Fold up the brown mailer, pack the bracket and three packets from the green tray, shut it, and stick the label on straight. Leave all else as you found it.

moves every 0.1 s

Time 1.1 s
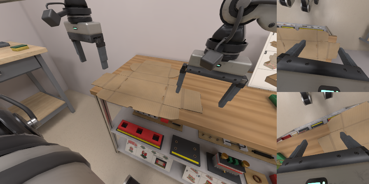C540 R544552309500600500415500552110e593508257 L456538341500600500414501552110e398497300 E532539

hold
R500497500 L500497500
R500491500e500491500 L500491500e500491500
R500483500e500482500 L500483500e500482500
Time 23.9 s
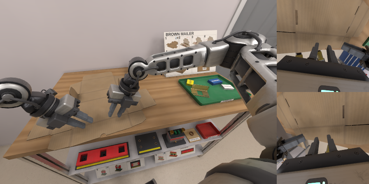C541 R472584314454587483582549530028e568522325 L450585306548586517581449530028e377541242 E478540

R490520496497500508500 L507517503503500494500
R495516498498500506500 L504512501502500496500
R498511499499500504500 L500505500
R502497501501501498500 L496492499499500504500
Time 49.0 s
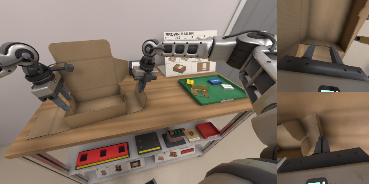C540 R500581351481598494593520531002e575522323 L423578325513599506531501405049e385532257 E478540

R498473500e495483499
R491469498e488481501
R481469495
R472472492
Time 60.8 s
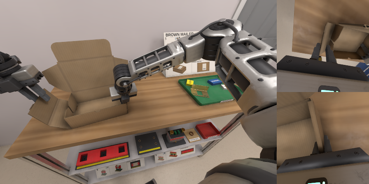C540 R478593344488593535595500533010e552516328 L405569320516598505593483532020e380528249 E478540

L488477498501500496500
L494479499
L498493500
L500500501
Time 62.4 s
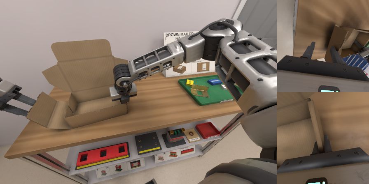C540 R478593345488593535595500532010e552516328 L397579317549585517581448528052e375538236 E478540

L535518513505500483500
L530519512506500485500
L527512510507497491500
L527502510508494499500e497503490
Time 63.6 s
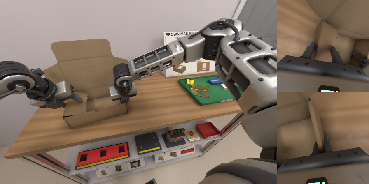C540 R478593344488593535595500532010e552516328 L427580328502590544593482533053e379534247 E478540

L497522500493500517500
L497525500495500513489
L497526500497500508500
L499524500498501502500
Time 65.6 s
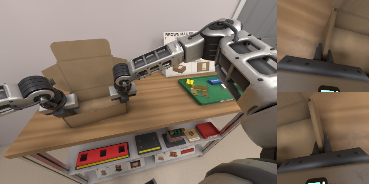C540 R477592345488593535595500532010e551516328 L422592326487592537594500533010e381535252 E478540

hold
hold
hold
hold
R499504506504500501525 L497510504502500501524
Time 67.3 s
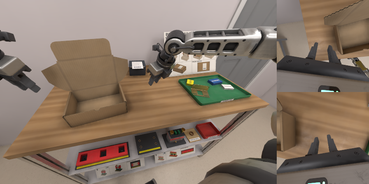C541 R520572357479593529579499561029e596516309 L401554322496596527598510480034e378520243 E478540

R561508511499484497500 L492489513502532494500
R562509511499484497500 L497492516503533493500
R562509511498483497500 L499492518503534493500
R562509511498483498500 L500491519504534492500
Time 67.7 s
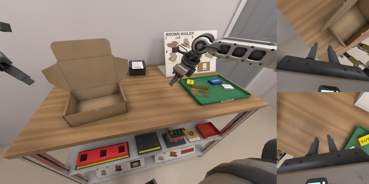C541 R546575362476595521562498578029e609525297 L399549329518595526578502437034e380521247 E478540

R561508511498483498500 L500492519504534492500
R557508509498485497500 L500493518504531493500
R552507509499486497500 L500493517503528494500
R550506509499486498500 L500495512502521496500
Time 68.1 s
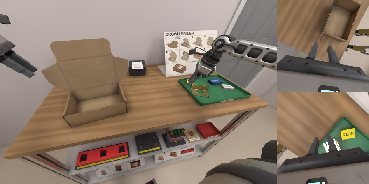C541 R571579366474596513543499590029e612529292 L399546336540590517541499409034e389520260 E478540

R550506509499487498500 L500497506502511498500
R541506506499489498500
R526503504499493498500
R513502502500496499500
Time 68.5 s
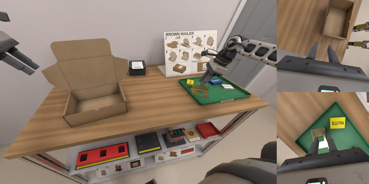C541 R588581369475596507528500596029e612529293 L399545338543589515532500405034e392519263 E478540

L500501500
hold
hold
R500500501
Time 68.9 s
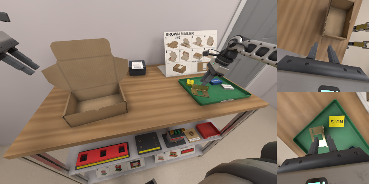C541 R589581369475596507527500596029e612529293 L399545338543589515532500405034e392519263 E478540

hold
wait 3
R500500499 L500499499
hold
hold
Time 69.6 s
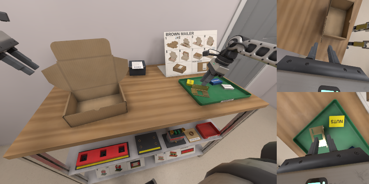C541 R589581369475596507527500596029e612529293 L399545338543589515532500405034e392519263 E478540

L500500499
hold
hold
R501509503
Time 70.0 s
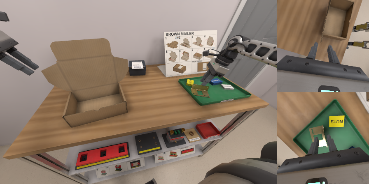C541 R589581369475596508527500596029e612529293 L399545337543589515532500405034e392519263 E478540

R503518506
R502523505e496498506
R501521502500501500472
R500513500 L500500500
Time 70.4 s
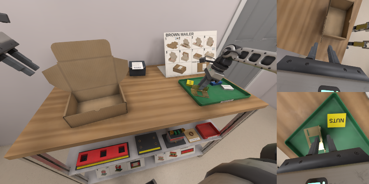C541 R590591370475596507528500596011e610529295 L399546337543589515532500405034e391519262 E478540

hold
R500501500
R500499500
R500483500
R498464500
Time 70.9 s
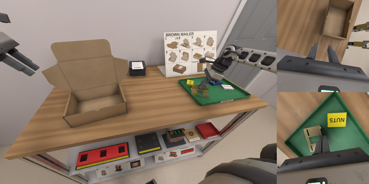C541 R590589370475597507528500596002e611529295 L399545337543589515532500405034e391519262 E478540

R487459497500497500500
R473468495500494500500
R456480492500491500500
R443489489500489500500
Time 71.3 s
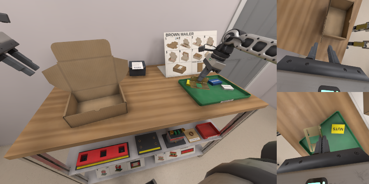C541 R582575369474596506522499597001e610527295 L399545337543589515532500405034e391519262 E478540

R437494487499487500500e489490513
R437495487499487500500e486486516
R437493488500487500500
R437494487500487501500
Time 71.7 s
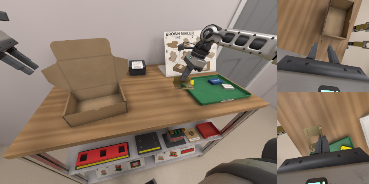C541 R552571363475597500501500600001e605521302 L399544337543589515532500405034e392519263 E478540

R437494487500487501500
R437494487500488500500
R437494488500488500500e468486524
R437494487500487501500e463485524
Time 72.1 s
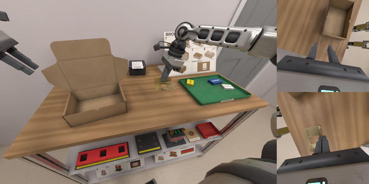C541 R525569358475597496483500598001e593516312 L399544337543589515532500405034e392519263 E478540

R438495486500488501500e460485522
R438497485500490500500
R439498484500494500500
R439499482500497501500
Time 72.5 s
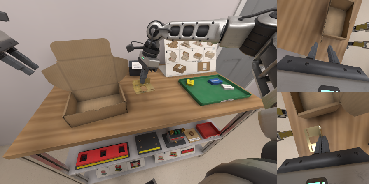C541 R498568351476597492469500595001e575511321 L399545337543589515532500405034e392519263 E478540

R439500480
R439501480e451493509
R439502480e448493505
R442502481
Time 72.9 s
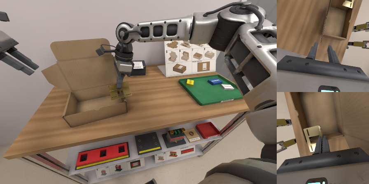C541 R475568344476597492467500595001e553509325 L399545337543589515532500405034e392519263 E478540

R463501487
R486499495
R500499500
hold
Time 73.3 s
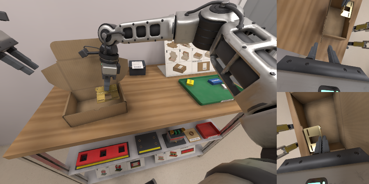C541 R462568339475597492468500595001e545508325 L399544337543589515532500405034e392519263 E478540

hold
hold
hold
R501499501
hold
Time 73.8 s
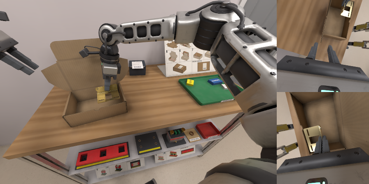C541 R462568339475597492468500595001e545508325 L399544337543589515532500405034e392519263 E478540

hold
hold
R500518500
R500536501
R500543501
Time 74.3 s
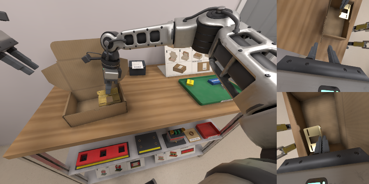C541 R462576340475597492468500595001e545512326 L399544337543589515532500405034e392519263 E478540

R499537501
R499530500
R500522500500500500512
R500511500
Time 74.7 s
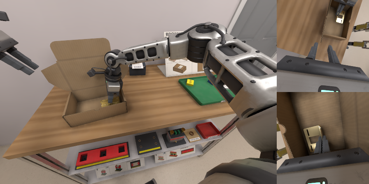C541 R462588340475597492468500595001e543518327 L399544337543589515532500405034e392519263 E478540

hold
R500500500
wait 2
R500473500e502484497
R502448501500501500500e506471494
